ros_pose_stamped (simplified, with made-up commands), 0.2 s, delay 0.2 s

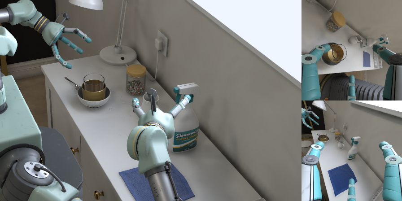R 449 -84 345, 58 75 -32, 70 -66 -28, 142, tips 0 -82 147, 71 41 147, -71 41 147. L 426 525 224, 65 -54 -53, 42 -33 85, 117, tips 0 66 147, 58 -33 147, -58 -34 146. Camera -116 -1036 1149, 40 72 -57, 89 -45 6
right_pose: {position: {x: 0.4487, y: -0.0840, z: 0.3446}, orientation: {x: -0.773, y: -0.246, z: -0.481, w: 0.332}}
right_gripper: {position: 0.1421}
right_thumb: {thumb_x: 0.0000, thumb_y: -0.0818, thumb_z: 0.1467}
right_index: {index_x: 0.0707, index_y: 0.0408, index_z: 0.1467}
right_middle: {middle_x: -0.0707, middle_y: 0.0408, middle_z: 0.1467}
left_pose: {position: {x: 0.4262, y: 0.5251, z: 0.2244}, orientation: {x: 0.791, y: 0.376, z: 0.204, w: 0.437}}
left_gripper: {position: 0.1175}
left_thumb: {thumb_x: 0.0000, thumb_y: 0.0657, thumb_z: 0.1467}
left_index: {index_x: 0.0583, index_y: -0.0332, index_z: 0.1469}
left_middle: {middle_x: -0.0584, middle_y: -0.0337, middle_z: 0.1465}

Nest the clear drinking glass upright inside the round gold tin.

finished: true
